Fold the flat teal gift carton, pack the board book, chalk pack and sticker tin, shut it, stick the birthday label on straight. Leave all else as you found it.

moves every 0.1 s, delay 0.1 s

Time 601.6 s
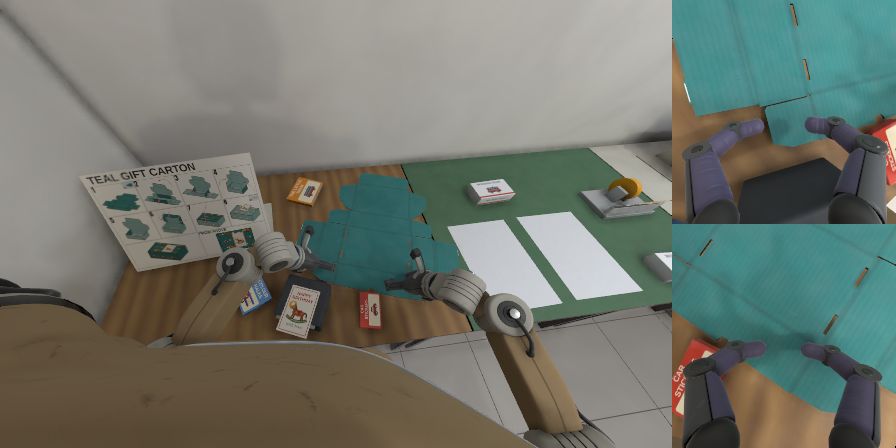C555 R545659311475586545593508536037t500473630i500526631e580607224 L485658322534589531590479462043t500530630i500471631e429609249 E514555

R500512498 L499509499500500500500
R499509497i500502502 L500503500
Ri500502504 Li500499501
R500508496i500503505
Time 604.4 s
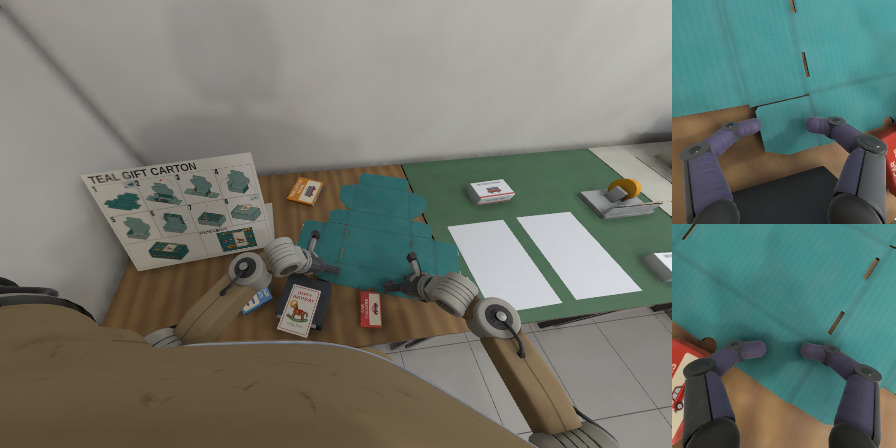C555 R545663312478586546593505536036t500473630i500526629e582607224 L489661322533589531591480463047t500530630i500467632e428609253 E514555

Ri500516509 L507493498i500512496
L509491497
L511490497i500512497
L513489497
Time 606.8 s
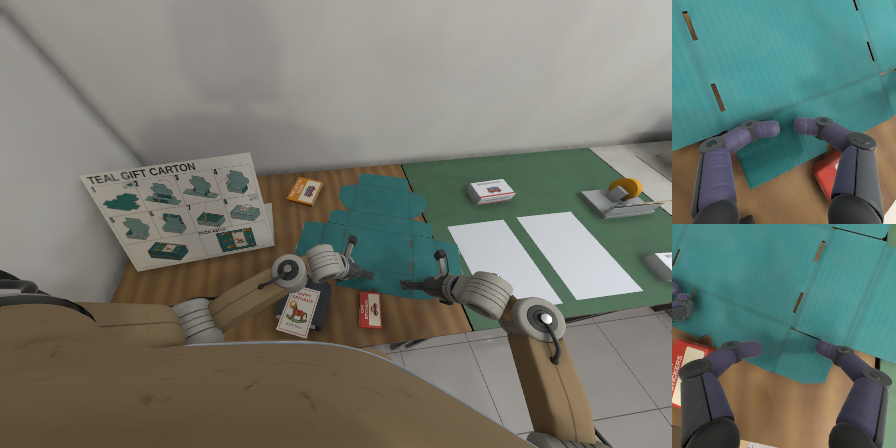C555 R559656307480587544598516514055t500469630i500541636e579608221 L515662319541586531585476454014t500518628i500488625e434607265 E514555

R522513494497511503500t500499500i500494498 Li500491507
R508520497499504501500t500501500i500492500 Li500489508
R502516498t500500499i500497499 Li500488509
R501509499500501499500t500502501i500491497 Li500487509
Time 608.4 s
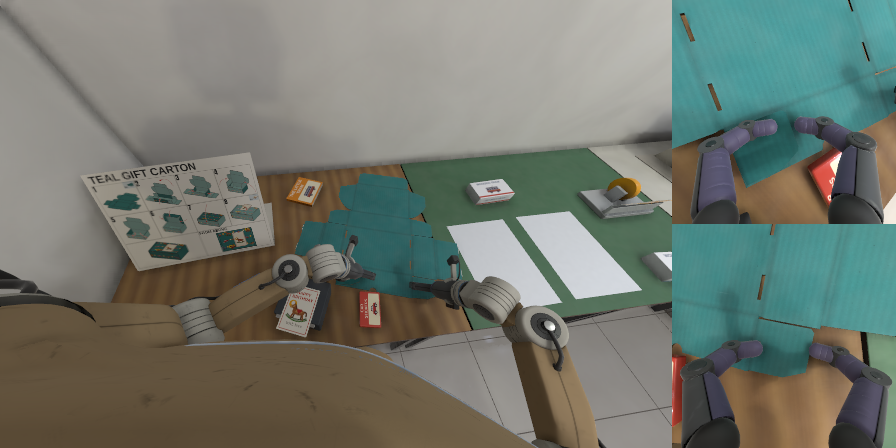C555 R565662307483589543598519500050t500469630i500536631e579608220 L516661319541585531585476454018t500519630i500485629e434607266 E514555

R495497502i500494501 Li500476511
R496497502i500492500 Li500476511
R497496502i500490499 Li500475511
R497494502i500489498
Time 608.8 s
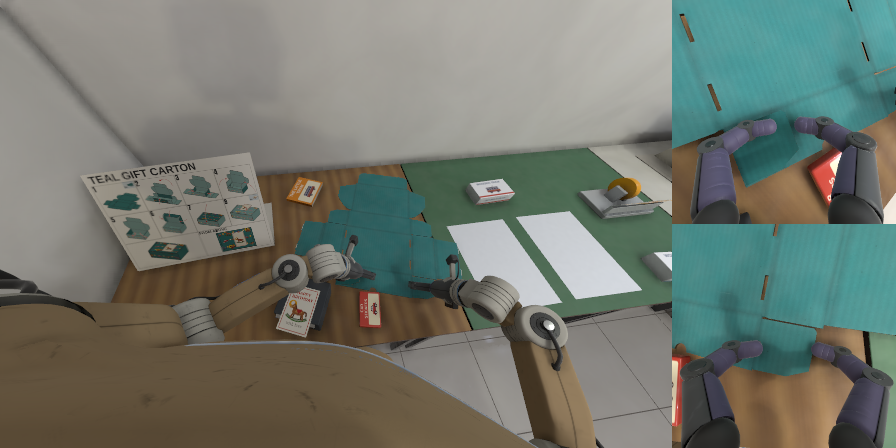C555 R564662307482589543598520500052t500469630i500537633e578608220 L516661319541586531585476454019t500519630i500484629e434607265 E514555

R497493502i500487497
R496493501i500487497 Li500475510
R494491502i500486496 Li500474510
R492489502i500486496e496500506
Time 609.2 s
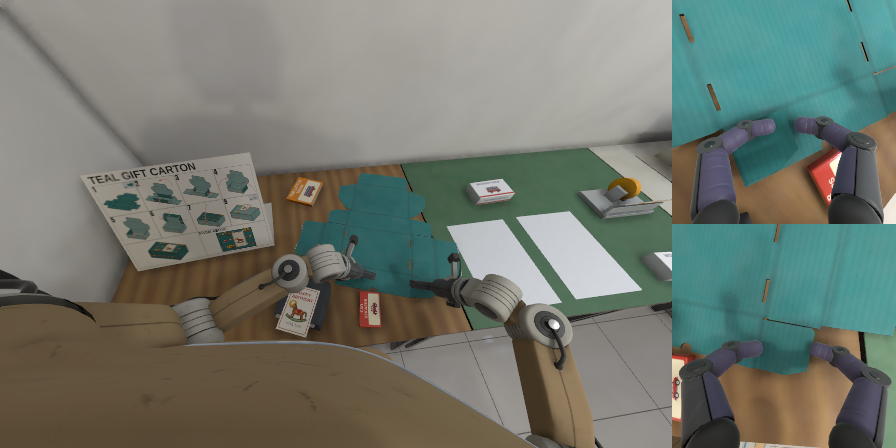C555 R564659307482589543598520500049t500469630i500535632e577608221 L516661319541585532585476454022t500519630i500481630e434607265 E514555

R490487503i500486496e495500508
R488489503i500485496 Li500480509
R489493502i500484495 Li500481509
R492497502i500483495 Li500482509
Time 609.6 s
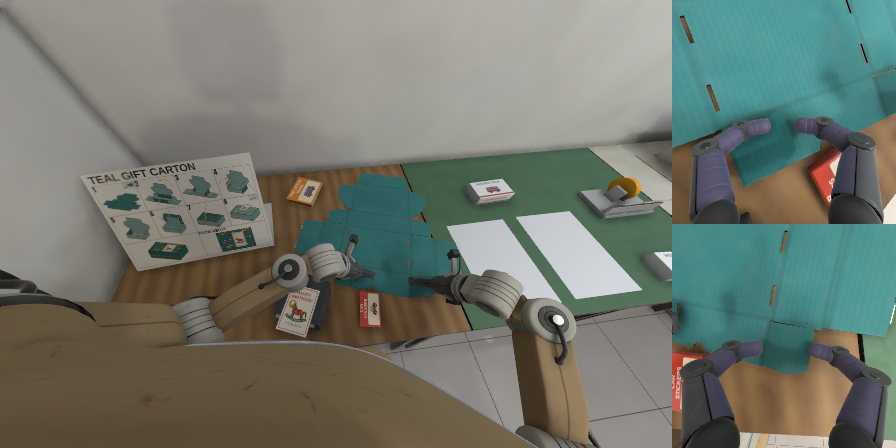C555 R561655308483589543598519500045t500469630i500531631e574608223 L515660319541586532585477454025t500519630i500478631e434607266 E514555

Ri500499500 Li500483509
Ri500508503 Li500483509
Ri500510503 Li500483509
Li500484509
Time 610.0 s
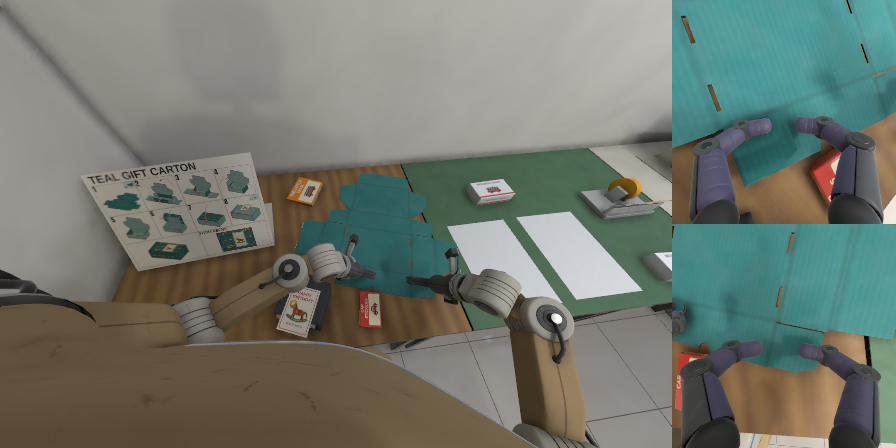C555 R561655308482588543598520500039t500469630i500525630e574608223 L516660319541586532585477454024t500519630i500479631e434607266 E514555

Li500485509
R500499501
Li500485509
Li500486509
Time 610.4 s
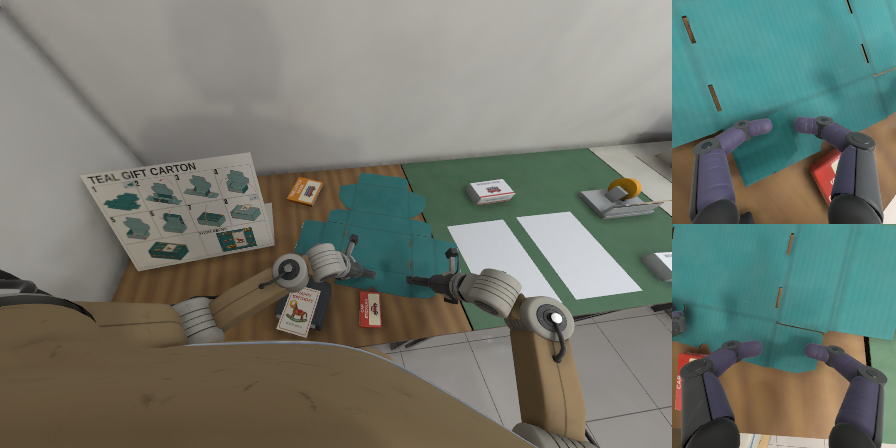C555 R561655308482588543598520500044t500469630i500530630e574608223 L516661319541586532585477454023t500519630i500480631e434607266 E514555

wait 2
R511506498 Li500487510
R521513496
R519514496 L499510497
R511512498 Li500487509
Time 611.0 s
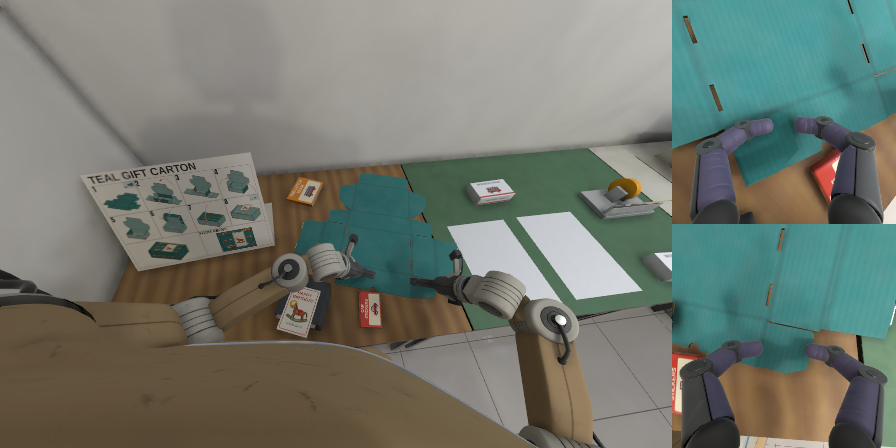C555 R565658307482589543598520500044t500469630i500530630e578608222 L516661319541586532585477454022t500519630i500481631e434607265 E514555

R504510499
R501509499
R500505499
hold
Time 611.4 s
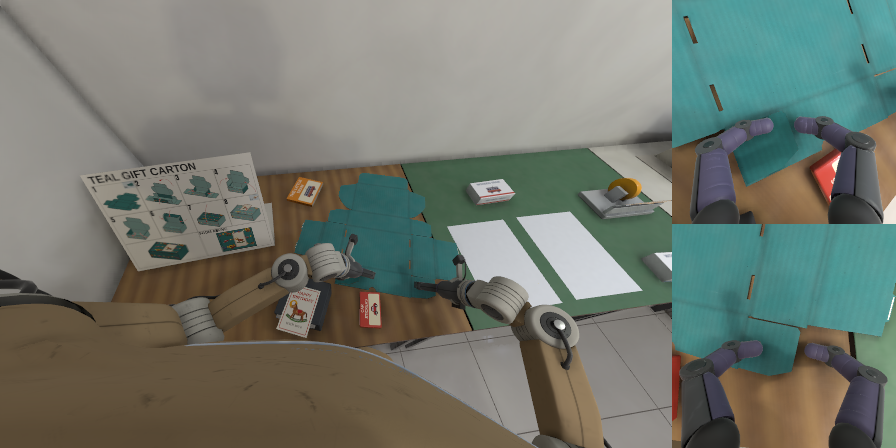C555 R568663307482588543598520500044t500469630i500530630e580608220 L515660319541586532585477454022t500519630i500481631e434607265 E514555

Ri500501501 Li500488508
hold
R499500500
R496500500i500501502
R492499501 Li500489508
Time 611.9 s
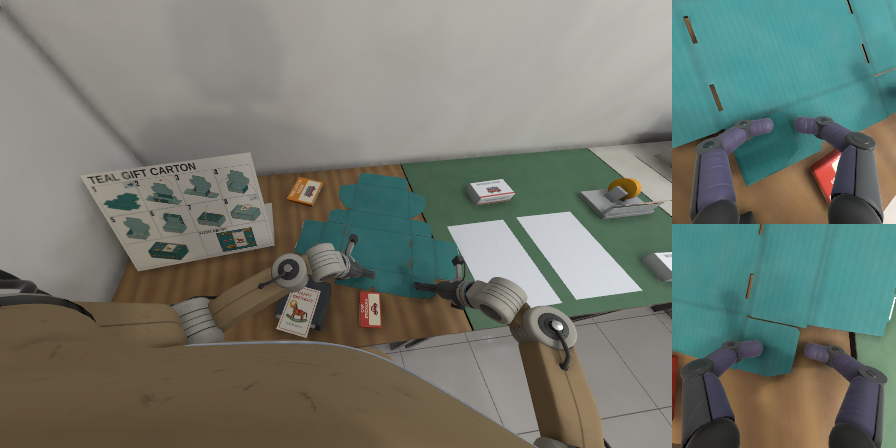C555 R568663307482588543598520500044t500469630i500529630e580608220 L516660319541586532585477454022t500519630i500481631e434607265 E514555

R491499501i500501502
R491500501
R492500501
R492500501500500501500
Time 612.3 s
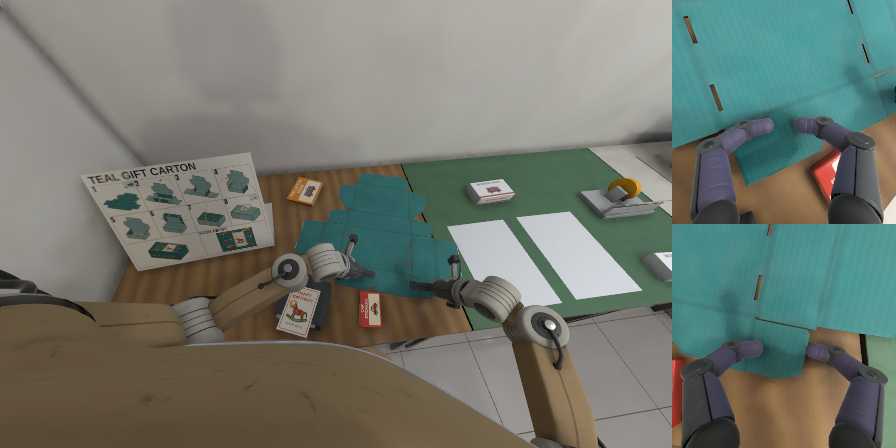C555 R565663308482589543598519500046t500469630i500532631e579608220 L515660319541586532585477454022t500519630i500481631e434607266 E514555

R493500501
Ri500496501 Li500490507
hold
Ri500493501
Ri500492501
R495500501i500491500 Li500491507
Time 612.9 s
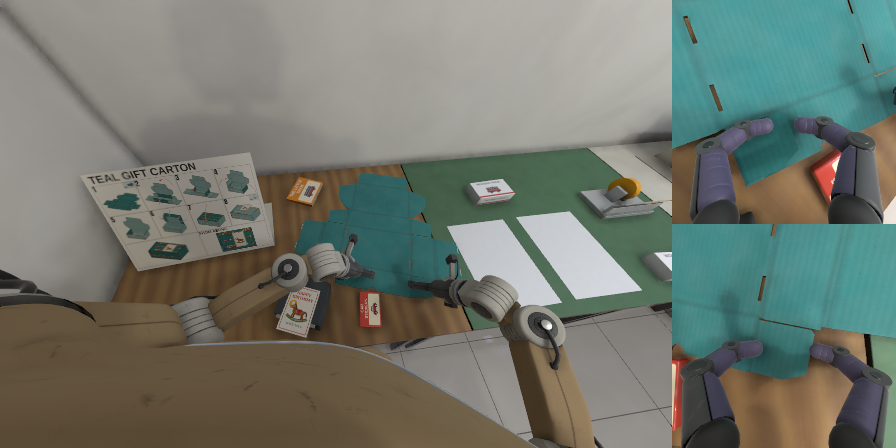C555 R564662308483589543598520500049t500469630i500535631e578608220 L515661320541586532586477454022t500519630i500481631e434607266 E514555

R493499501
R493498501i500490500
R493498501i500488499
Ri500486498 Li500492507
Ri500485498
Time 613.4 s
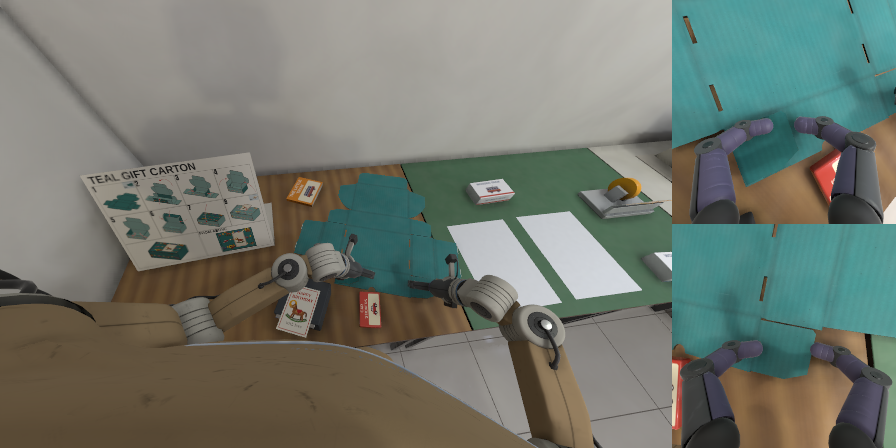C555 R564662308483589543598520499051t500469630i500536632e577608220 L515661320541586532586477454022t500519630i500481631e434607266 E514555

Ri500484497
Ri500483497
Ri500482496
Ri500481496
Ri500481495 Li500493508
Ri500480495
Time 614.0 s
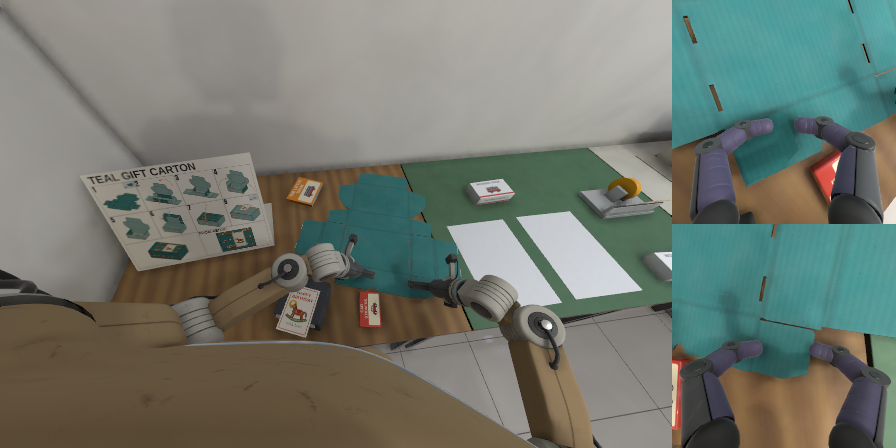C555 R564662308483589543598520499049t500469630i500535632e577608220 L515661320541586532586477454022t500519630i500481631e434607266 E514555

R493498501i500480494
R493497501i500479494
R493496501i500479493
R492495501i500479493
R492495501i500479493
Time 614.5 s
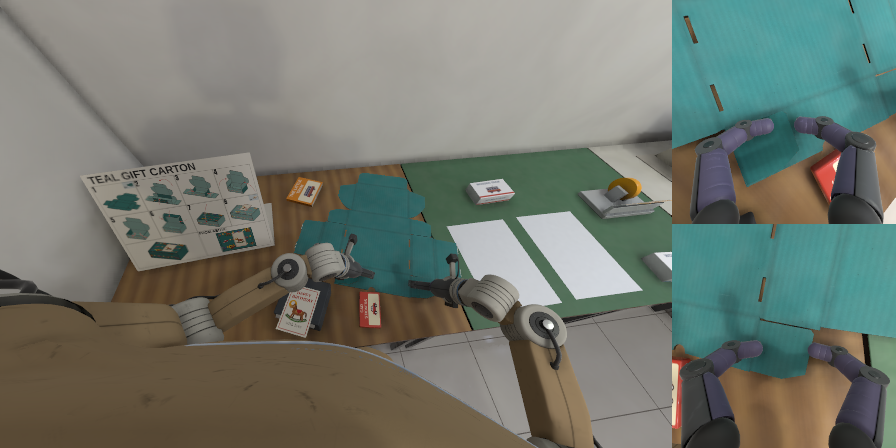C555 R564661308483589543598520499047t500469630i500533631e577608220 L515661320540586532586477454021t500519630i500481631e434607265 E514555

hold
Ri500480494
hold
Ri500481495
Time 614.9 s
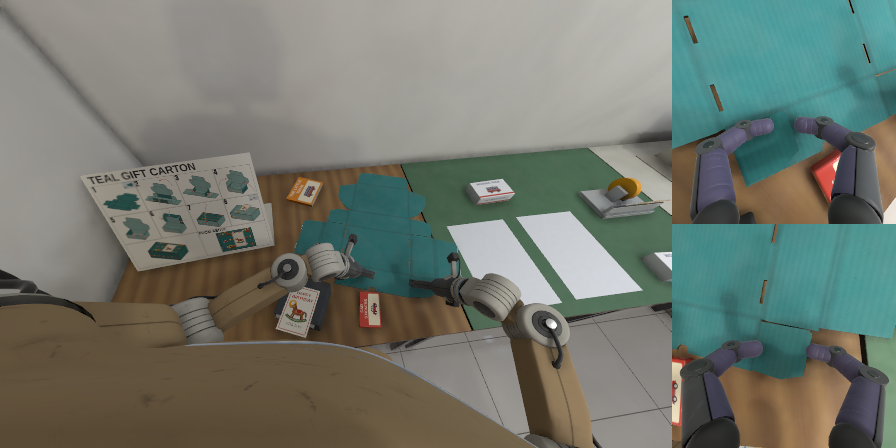C555 R564660308483589543598520499045t500469630i500531629e576608221 L515661320540586532586477454021t500519630i500481631e433607265 E514555

R491499501
R491498501i500481496
R490497500
R489493501 Li500493508
R488490501
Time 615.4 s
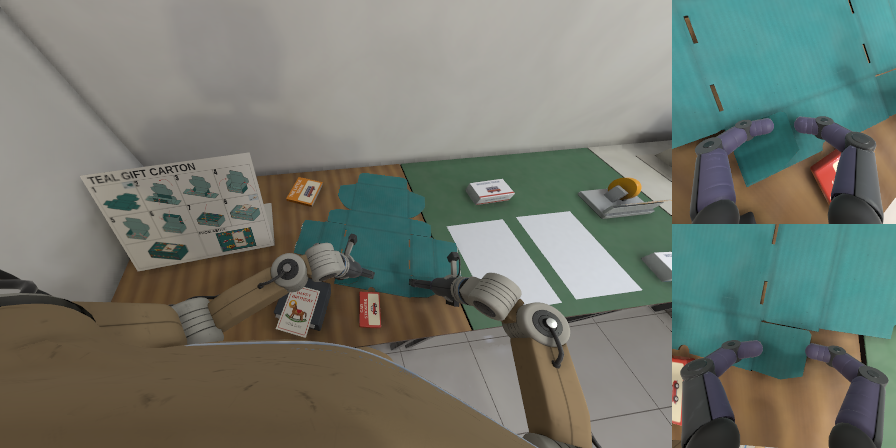C555 R564660308483589543598520499045t500469630i500531629e576608221 L515661320540586532586477454021t500519630i500481631e433607265 E514555

R486489502i500480496
R484489502 Li500493507
R481489502i500481497
R478488502
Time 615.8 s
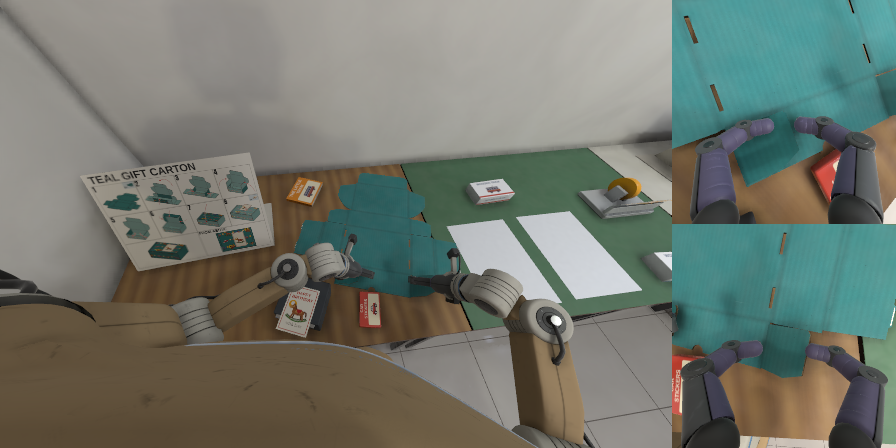C555 R562655308483588543598519499044t500469630i500530629e572609223 L515661320540586532586477454021t500519630i500481631e433607266 E514555

R478487502503498502500i500488498
R480487500506497502500t500502500i500495500e501501490
R478490498508495502500i500500501
R476495498509495503500t500505500i500500501
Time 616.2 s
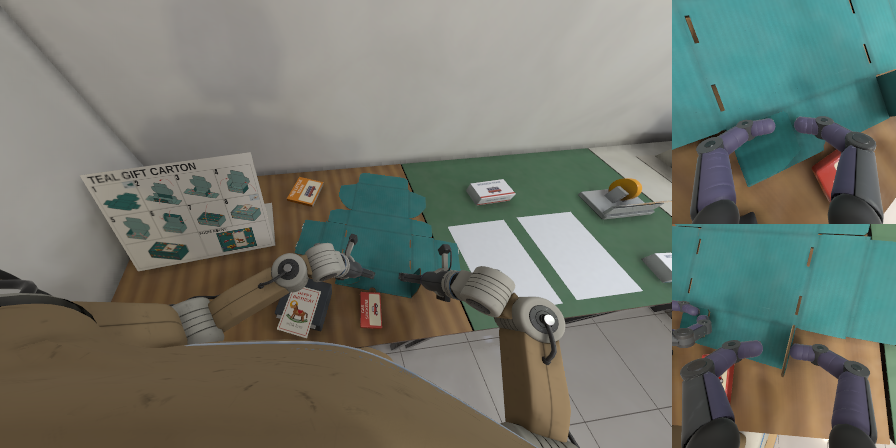C555 R554650309480586546598521503027t500470630i500513627e569609222 L516661319541586532585476454020t500519630i500483630e435607265 E514555

R476501498509494503500i500502501
R477507498509494503500t500507500i500500501 Li500492508
R480513498509495503500i500501502
R485517498508495503500t500506500i500499502 Li500491508
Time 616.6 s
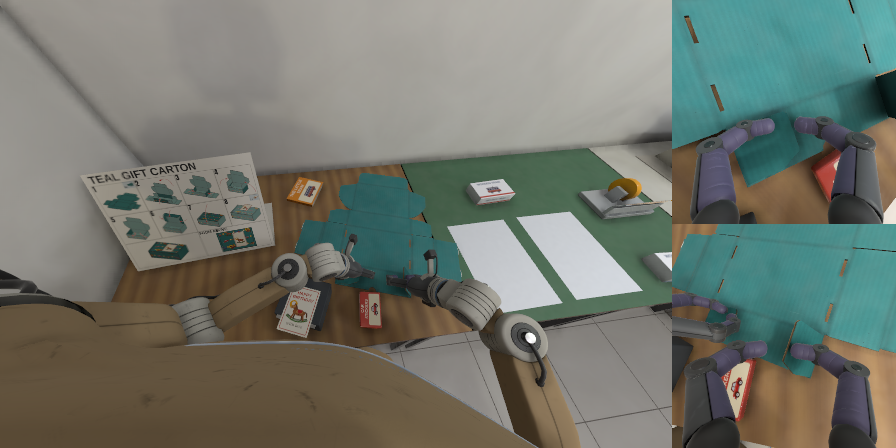C555 R543650309472579554596524514023t500475630i500515629e574609214 L515661320541586532585476454021t500519630i500482630e434607265 E514555

R490520499506497502500t500503499i500499500
R494522500504499501500t500503500i500503501
R497519500i500504501
R500514499i500505501
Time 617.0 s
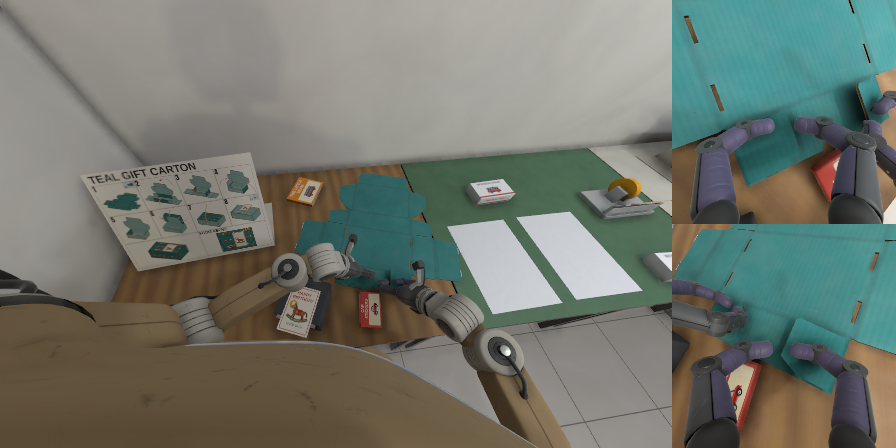C555 R538658309467574559595525520017t500480630i500514630e575608210 L515661320541586532585476454021t500519630i500482630e434607265 E514555

R501508499i500504501
Ri500506503
Ri500507505
Ri500508506
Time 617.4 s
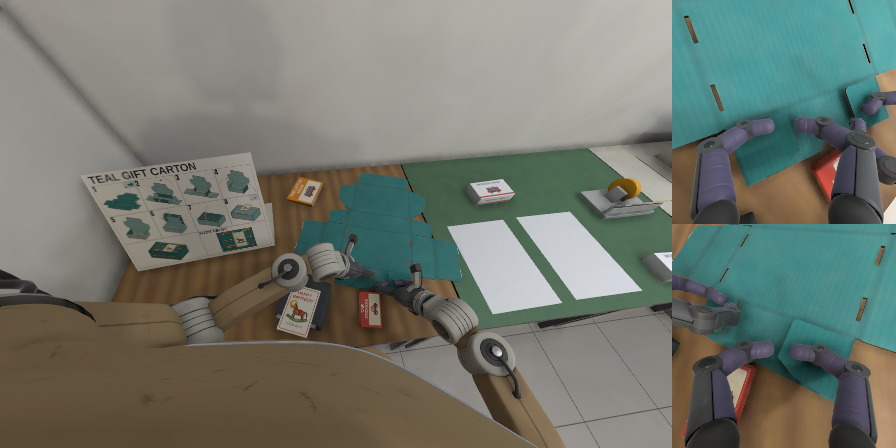C555 R538661309468573560595525521016t500481630i500514627e575608210 L515661320541586532585476454021t500519630i500482631e434607265 E514555

Ri500509507 Li500490508
R501502497t500498500i500512507 L500506497t500502500i500488507
R506484497498501500500i500514507e507500500 L496487497499499500500
R514463497497502499500t500495500i500517506 L489465499500498500500t500504500i500484506
R520449498500504498500i500512502 L481450501505497499500
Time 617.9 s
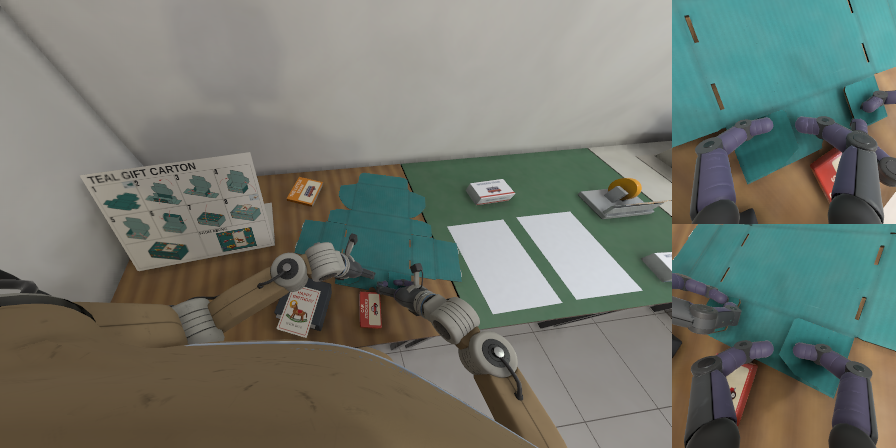C555 R539659308468574559595524520024t500480630i500521632e575608210 L515659319540586531586477454028t500521630i500476635e434607264 E514555

R523452497502505496500i500500499 L476452499508496499500i500502496
R515471498501504497500i500494497 L483471499506497499500i500508494
R506489500 L493488499
Ri500495498 L498497500i500505497
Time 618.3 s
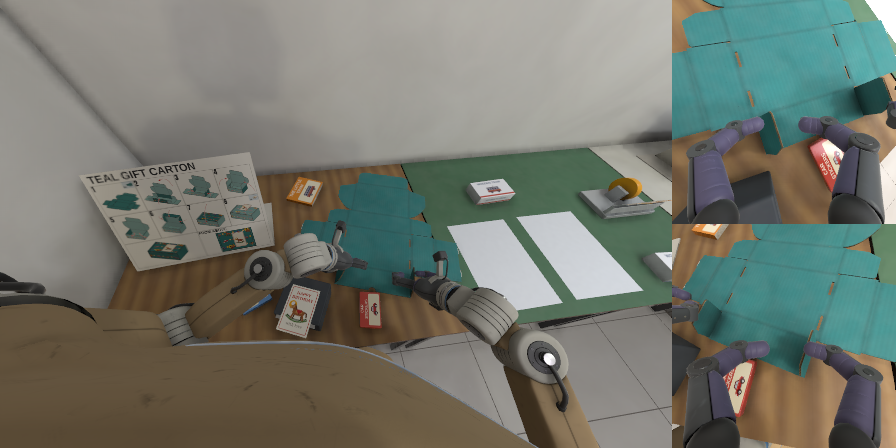C555 R546641308475574562597521515035t500476630i500528633e577608210 L507641319540583540587479456035t500524630i500472634e428608261 E514555

hold
hold
hold
R499498498 L499499500
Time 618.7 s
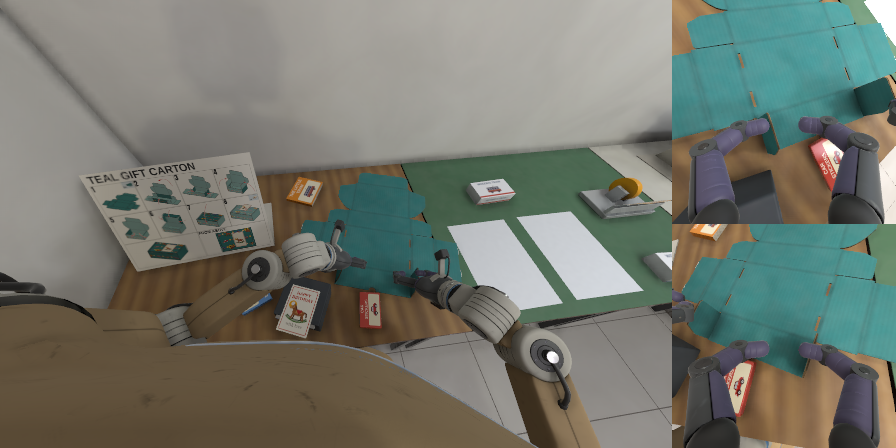C555 R547641308475575562597521514031t500476630i500523631e577608210 L507641319540583540587479456031t500523630i500477631e427608261 E514555

hold
L499499500
L499499499
hold
